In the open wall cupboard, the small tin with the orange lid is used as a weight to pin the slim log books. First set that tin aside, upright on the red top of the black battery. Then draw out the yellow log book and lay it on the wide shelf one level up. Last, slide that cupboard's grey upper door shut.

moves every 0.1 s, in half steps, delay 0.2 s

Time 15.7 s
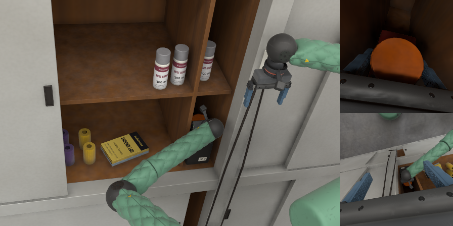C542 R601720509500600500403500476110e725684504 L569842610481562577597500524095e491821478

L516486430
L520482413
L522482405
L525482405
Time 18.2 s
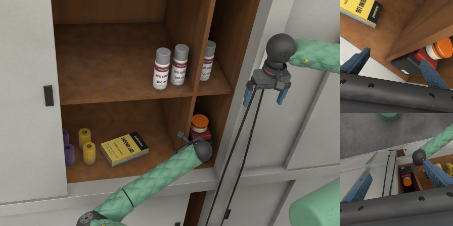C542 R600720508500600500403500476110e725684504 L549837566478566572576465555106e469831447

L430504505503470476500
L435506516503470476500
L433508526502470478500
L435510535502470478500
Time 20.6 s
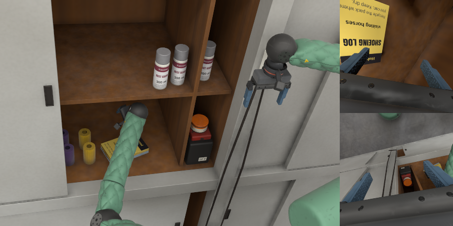C542 R600720508500600500403500476110e725684504 L480850605469582548455442568110e481838457

L479524537
L466540557
L459550571
L454554575
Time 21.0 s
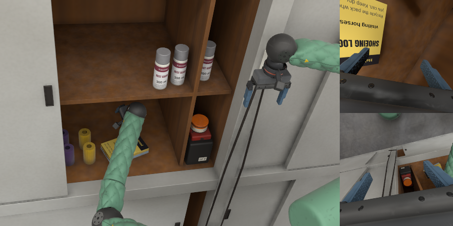C542 R600720508500600500403500476110e725684504 L478853609469582548455443569110e482837459

L461554565
L470554547
L485550524
L499542497
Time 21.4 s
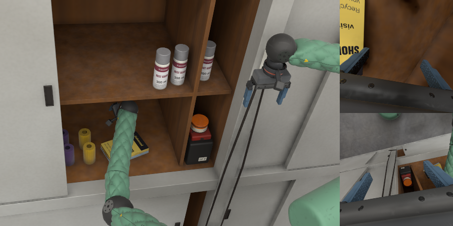C542 R600720509500600500403500476110e725684504 L469865624469582548455443569110e491833470

L514528478
L523512465
R502498497 L529500459
L530500457
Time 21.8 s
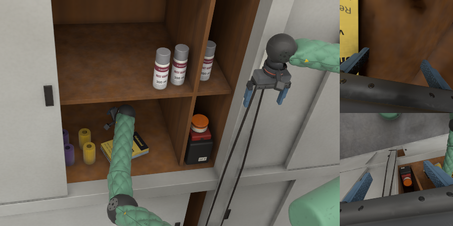C542 R600720508500600500403500476110e725684504 L467875625469582548455443569110e493835471

L524500466
L520500472
L513500483
hold
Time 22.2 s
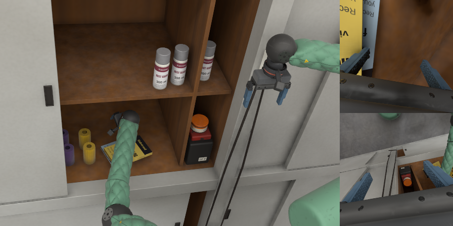C542 R600720508500600500403500476110e725684504 L472875618469582548455443569109e490840464

R504496498
hold
L502500497
L500490500
L498472503
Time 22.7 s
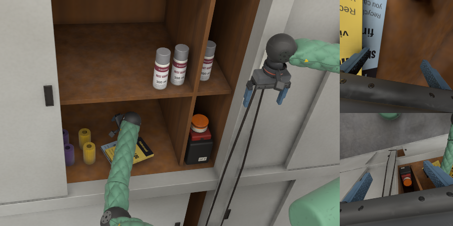C542 R600720508500600500403500476110e725684504 L474875616469582548455443569109e489841462

L503454495505500503500
L518446476512500508500
L532456449520500513500
L544468431529500518500
